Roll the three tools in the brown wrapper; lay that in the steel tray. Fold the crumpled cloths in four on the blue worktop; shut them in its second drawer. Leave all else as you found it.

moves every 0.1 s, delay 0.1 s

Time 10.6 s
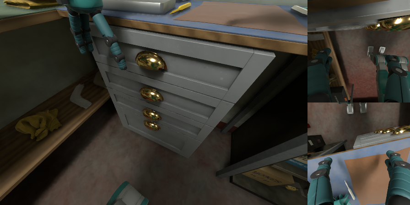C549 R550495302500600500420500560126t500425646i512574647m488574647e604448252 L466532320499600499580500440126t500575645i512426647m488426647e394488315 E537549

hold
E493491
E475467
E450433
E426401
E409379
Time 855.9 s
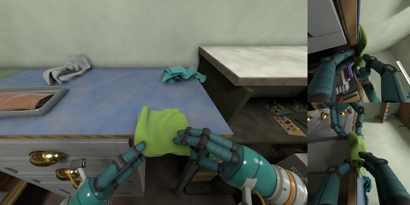C540 R512557281416504553500400507001t500488647i512506648m488507648e594539184 L488561277573476564499406466017t500516646i512483647m488482646e428546174 E500540

Lt500495500i500505500m500504500
Lt500495500i500505500m500504500
Lt500495500i500506500m500505500
Lt500494500i500506500m500505500
Lt500494500i500506500m500505500
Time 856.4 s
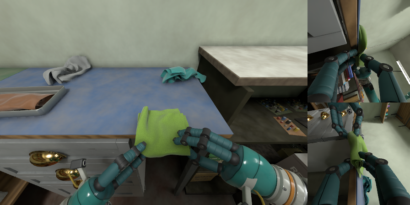C540 R512557281416504553500400507001t500488647i512506648m488507648e594539184 L488561277573476564499406466006t500511646i512489647m488486647e428546174 E500540

Lt500493499i500507499m500506499
Lt500498499i500508499m500507500
Li500506498m500507499
Li500504498m500508499
Lm500508499
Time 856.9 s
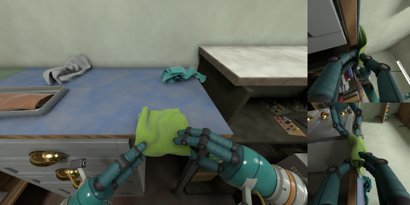C540 R512557281416504553500400507001t500488647i512506648m488507648e594539184 L488561277573476564499406466001t500510647i512493649m488491648e428546174 E500540

Lm500508498
Lt500492497i500507497m500505497
Lt500487494i500511495m500508495
Lt500482492i500514494m500512494
Li500515494
Lt500483492
Li500514494
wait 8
L500499500
hold
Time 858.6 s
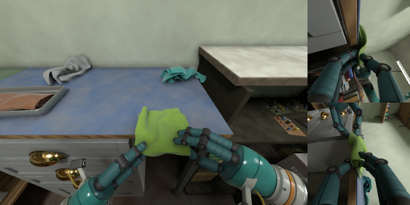C540 R512557281416504553500400507001t500488647i512506648m488507648e594539184 L488561277573476564499406466000t500510647i512493648m488493648e428546174 E500540

L500499500
hold
hold
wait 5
R500497501501499500500 L499495500496499500500
R500494501 L499491499491499500500
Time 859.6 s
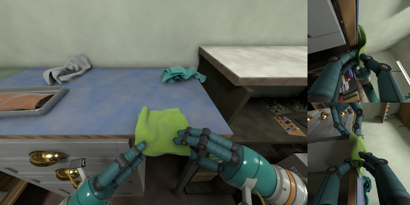C540 R512557281415504553500400507001t500488647i512506648m488507648e594539184 L488561277572476565499406466000t500510647i512493648m488493648e428546173 E500540

R501493500502499500500 L500489499489500500500
R501494500502498500500 L500489500489500500500
R500495500502498500500 L499489500489500500500
R500494501 L499489500489500500500
R500491503495500500500 L500487503487501500500
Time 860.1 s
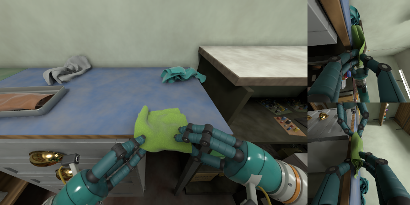C540 R513553281414502551500400504001t500488647i512506648m488507648e595538185 L487554277572492569500401488000t500510647i512493648m488493648e415543171 E500540

R499488506489500500500 L500485506484501500500
R499487508486499500500 L499484508483500500500
R499487508486499500500 L498484508483499499500e428467581
R500487507486500500500 L496486509482499500500e447462578
R499486507486500500500e535460550 L496487509482500501500e464463567
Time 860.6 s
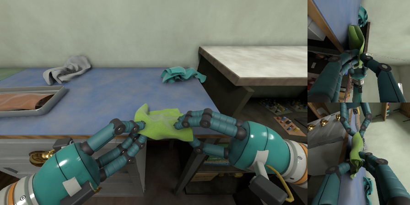C540 R512547284414514549500404527001t500488647i512506648m488507648e613526201 L487547281573513568499402519000t500510647i512493648m488493648e380529205 E500540

R496484510487500500500e531452562 L494485511484500501500e475464556
R493483513488500500500e522446568 L492483514486500500500
R492480515489500501500e512443566 L490480516487500500500
R492481517488500499500e503446559 L490479517486500500500
R491481516488500499500e497453549 L490480517485500500500
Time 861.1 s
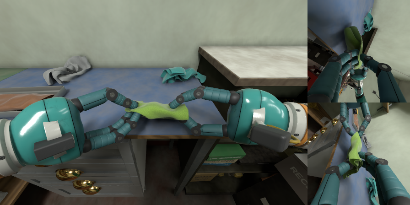C540 R509538290414522545501411545001t500488647i512506648m488507648e622504229 L483539287572530562500410543000t500510647i512493648m488492648e371514226 E500540

R491480517489500500500e493458540 L490478517486500500500
R485484515491500500500e487464539 L485483515490500500500
R479488513494501498500e480470540 L479488514494500500500
R475492512495502497500e476474539 L474492513495500500500
R473492512496502497500e472472538 L473491512496500500500
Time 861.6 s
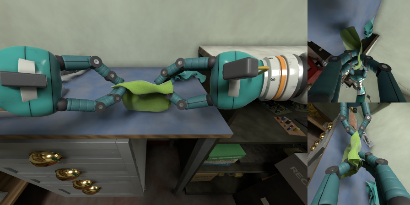C540 R501530298415531542501420559001t500488647i512506648m488507648e617484252 L475531295572541556500420559000t500510647i512493648m488492648e365491238 E500540

R474492512496502498500e468469536 L473491512496500500500
R475492512496502498500e466468533 L474492513496500500500
R474492512496502498500e464468529 L474492513496501500500
R474492512496502498500e462468526 L474492512496501500500
R474494511497502498500e463474522 L473494511497500500500
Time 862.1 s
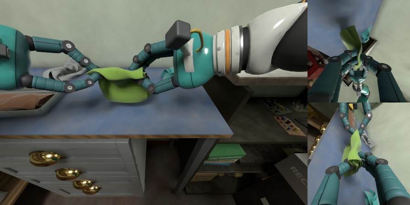C540 R485525306418537543501425566001t500488647i512506648m488507648e596465273 L460526303573546551501425566000t500510647i512493648m488492648e360469235 E500540

R473500509e464484518 L473500509
R473501508e466490515 L473501508
R473500508e468493512 L472501508
R473503508e468496511 L472503507
R473501508e467493509 L473501508
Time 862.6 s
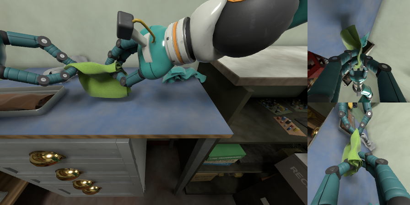C540 R472526310418538543501426567001t500488647i512506648m488507648e582460280 L446526307572547551501426567000t500510647i512493648m488492648e359461232 E500540

R473501508e469496507 L473502508
R473501508e472500506 L473501508
R473502508e473502505 L473502508
R474502507e472499504 L474502507
R482500505e479497502 L482501505
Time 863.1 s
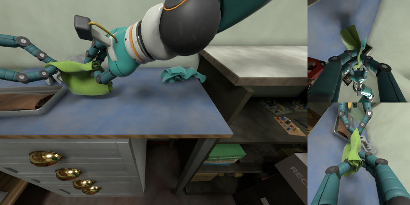C540 R456527315418538543501426567001t500488647i512506648m488507648e562459284 L430527312572546551501426567000t500510647i512493648m488492648e359456229 E500540

Re491498500 L492500502
hold
hold
hold
hold
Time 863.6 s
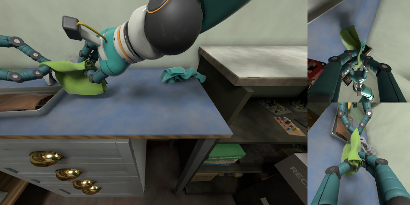C540 R454527316419538543501426567001t500488647i512506648m488507648e560458284 L428527312572547551501426567000t500510647i512493648m488492648e359456229 E500540

L500500500
R501501500 L500501501
hold
hold
hold
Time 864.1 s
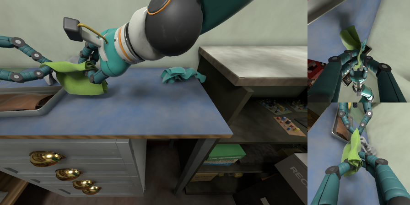C540 R454527316419539543501426567001t500488647i512506648m488507648e560459284 L428528313572547551501426567000t500510647i512493648m488492648e359456229 E500540

hold
hold
hold
hold
hold
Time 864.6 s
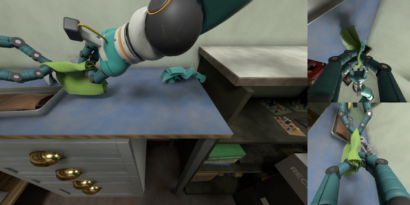C540 R454527316419539543501426567001t500488647i512506648m488507648e560459284 L428528313572547551501426567000t500510647i512493648m488492648e359456229 E500540

hold
R500505483501499501500 L499504483501500500500
R500510466502498502500 L500510466502500500500
R500517459504497502500 L500518459503500500500
R501523461505497503500 L500523461505500500500
R501529466505496504500 L500528466506500500500
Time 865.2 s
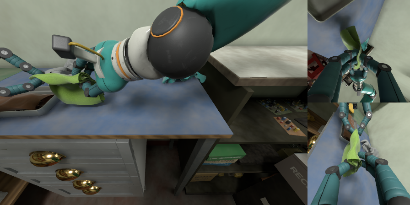C540 R454531304417536543500424565001t500488647i512506648m488507648e560463285 L428532301572545552501424565000t500510647i512493648m488493648e356457222 E500540

R501531471506495504500 L500531470507500500500
R500530476508494504500 L500531475508500500500
R500528480509494504500e500537494 L499529480509500500500e498524497
R500525485509495503500e498530493 L499525485510500500500
R501521489509496503500e498525493 L500521488509500500500
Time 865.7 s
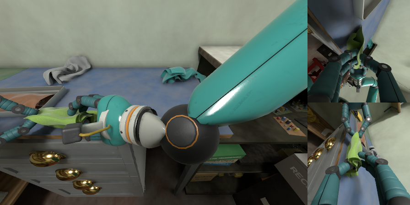C540 R454548289411523538501415553001t500488647i512506649m488507648e561488282 L428548285572536559500415553000t500510647i512493648m488493648e354470216 E500540

R501512494506497502500e499514495 L500512493
R501506497e500505499
Re500501500
hold
L500500500501500500500
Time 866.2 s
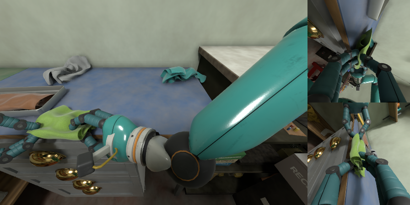C540 R454552286409518537501411547001t500489647i512506649m488508648e560491281 L428553283572533561500412547000t500510647i512493648m488493648e354473215 E500540

L500500500
R500497502501501499500 L500497502501500500500
R501491505504502499500 L501491506503500500500
R502486508506502499500 L501487508506500500500
R502485509506502499500 L501485509507500500500
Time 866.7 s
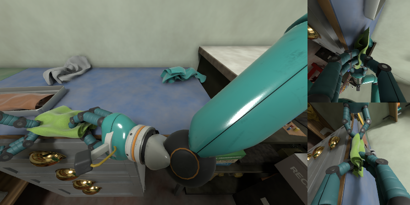C540 R454550287410519539501410544001t500489647i512506649m488507648e560490281 L428551284572531562500411545000t500510647i512493648m488493648e354473215 E500540

R501485509506503499500 L501485508506500500500
R501485508506503499500 L502485508506500500500
R501485511508503499500 L502485512508500500500
R501484517510503499500 L501484517510500500500
R502483522512503499500e497487503 L501483522512500500500
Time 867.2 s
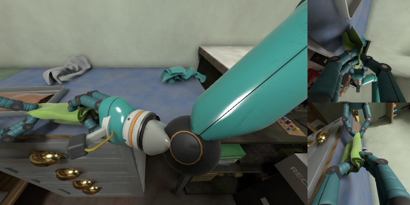C540 R455541294412514546501405531001t500489647i512506649m488507648e560483283 L429542290572522566500405531000t500510647i512493648m488493648e354473216 E500540

R502482523513503499500 L502483523513500500500
R501483522513503499500 L502483523512500499500
R501483522512503500500 L501483522512500499500
R501486523511503500500 L501486522511500500500
R501492522510503500500 L501492522509500500500e503516505
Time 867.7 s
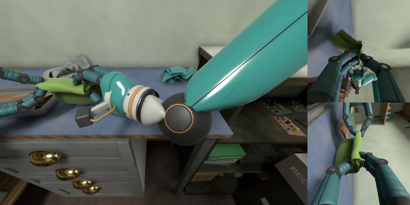C540 R456532306415504553500400509001t500489647i512506649m488507648e559478284 L430532302573506569500400509000t500510647i512493648m488493648e356478219 E500540

R501496521509502500500 L501495522507500500500e504519505
R501497521508502500500 L500497521505499500500e504519504
R500497521508502500500 L500497521505499500500e505519505
R500497521508502500500 L500497521506500500500e506519506
R500497521508501500500 L500496522506500500500e507519507
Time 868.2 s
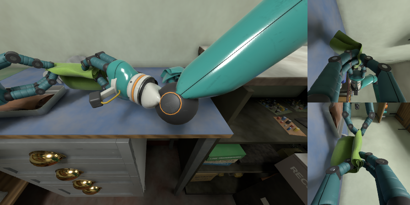C540 R456529317417497556500400494000t500489647i512506649m488507648e558479284 L431530313572499569500400498000t500510647i512493648m488493648e358486221 E500540

R501498521508501500500 L501498521505500500500e507519507
R501498517506502500500 L501498516504500500500e506515506
R500499508503501500500 L500498508
hold
hold
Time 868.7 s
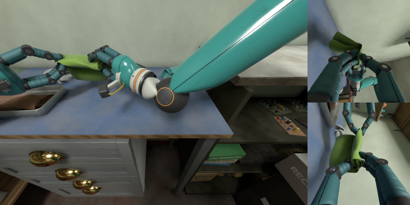C540 R457527326419490557500402482000t500489647i512506649m488507648e556480283 L431528322573493568500401489000t500510647i512493648m488493648e361494225 E500540

hold
hold
hold
hold
hold
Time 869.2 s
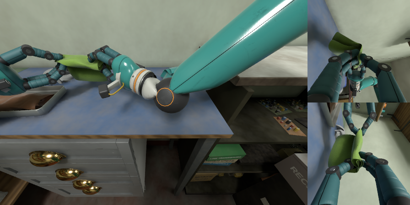C540 R457528325418490557500402482000t500489647i512506649m488507648e556481283 L431528322573493568500401490000t500510647i512493648m488493648e361494225 E500540

hold
hold
hold
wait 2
R501510493498500500500 L500510493495500500500
R500520485496500500500e498511498 L500520485489500500500e497501487
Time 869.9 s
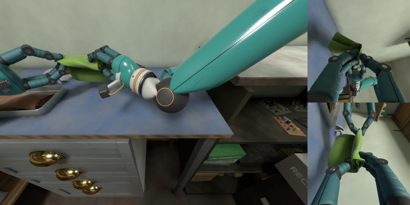C540 R457528325419490557500402483000t500489647i512506649m488507648e556481283 L431529322573493568500400490000t500510647i512493648m488493648e361494225 E500540

R499523474494499500500e498512497 L499523475486500500500e495501478
R498521467492498500500e500510497 L498520467486500500500e493494475
R498519462490497500500e502509497 L497518462486500500500e491486477
R498519460488496499500e503509498 L497518460486500500500e492483479
R499517461486495500500e504507498 L498516461487500500500e493482482
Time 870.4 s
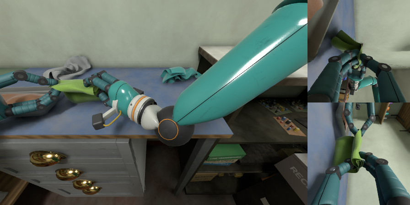C540 R456541307416500555500400500001t500489647i512506649m488507648e556488282 L430541303572513568500402519000t500510647i512493648m488493648e357490212 E500540

R499515464485495500500e503505499 L498516463488500500500
R499515468483494500500e503504499 L498516467490501500500
R498516471482493501500e504505499 L498516471491501500500
R499515476482493502500e505505498 L499515476492500500500
R501517479484494501500 L499515480493500500500
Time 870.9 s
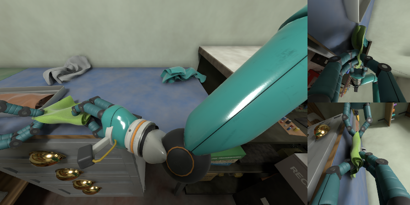C540 R454548291411512544500404528001t500489647i512506649m488507648e558489281 L429549287572525565500406535000t500510647i512493648m488493648e355483207 E500540

R501508490491496502500t500515493i500485494m500488495 L500508489496500500500
R500503497t500511495i500489495m500491496 L500503496498500500500
R500501500499500500500t500510496m500492497 L500500500
hold
hold
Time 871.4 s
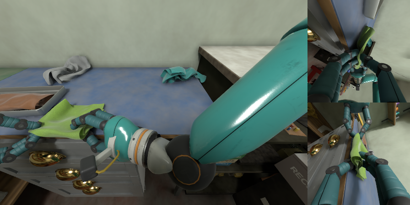C540 R455552287409516539501408539001t500489647i512506649m488507648e559491280 L429552283572528563500409541000t500510647i512493648m488493648e354482205 E500540

R500499500
hold
R500500499t500508496i500492496m500494497 L500501500t500486493i500511495m500510495
R500502498t500499498i500502498m500503499 L500502498t500498496i500500497m500500497
R500502497t500490498i500513498m500513499 L500501497t500511499i500487499m500488499
R500500498t500487499i500517498m500516499 Lt500515499i500483499m500484499
R500499498t500488500i500515499m500514500 L500499498t500515500i500484500m500484500
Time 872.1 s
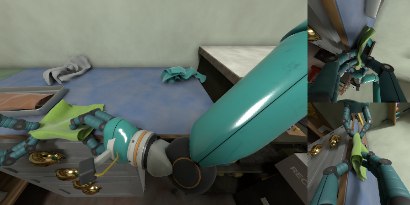C540 R455552286409516539500408539019t500481645i512516647m488517647e559492280 L429553283572528563500409540017t500518645i512484647m488484646e354483204 E500540

R501499498i500508500m500507500 L499499497t500508500i500492500m500492500
R502499498t500498500 L498499496t500502500i500494500
R503499497 L498498496i500498500
R505499496 L497498495
R507499495 L495498494i500501500
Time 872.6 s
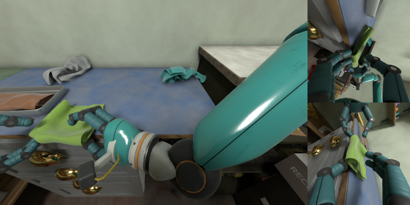C540 R455552285409516539500408539032t500475646i512524647m488524647e560492280 L428552281572528563500409541033t500525645i512475646m488476646e354481204 E500540

R509498495 L493497492
R512498495 L491496491
R514497494 L489495490
R516496494e511494501 L488494489
R516495494 L488493489
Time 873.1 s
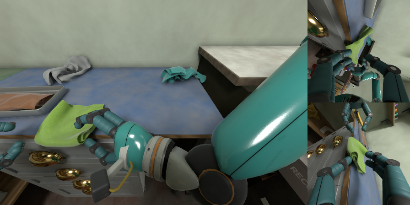C540 R463550281409516539500408539032t500475646i512524647m488524647e566490280 L422550276572528563500409541032t500525645i512476646m488476646e353474202 E500540

R515493494 L488492489
R511494495 L491493492
R505497498 L496496497
hold
hold
